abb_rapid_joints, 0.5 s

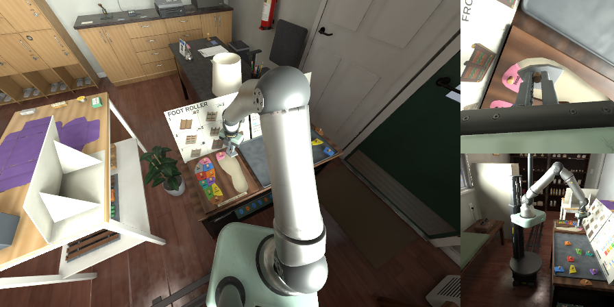R joints -26 37 3 104 -3 40 52, 495 243 87, 0 0 -100, -38 -93 0, 11. Torso joints 492. Base. Head 10 54. Camera 4 163 734, 58 10 -81, 17 -99 0
MoveAbsJ [-25.5,36.9,3.2,103.7,-2.7,39.6,52.2], vmax, fine, tool0;
g_MoveTo 11.2;
Set_torso [492.3];
Set_base [0.0,0.0,0.0];
Set_head [9.7,54.0];

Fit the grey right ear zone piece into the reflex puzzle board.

MoveAbsJ [-26.1,37.7,3.2,103.2,-2.6,39.1,52.9], vmax, fine, tool0;
g_MoveTo 0.4;
Set_base [-0.1,0.2,0.0];
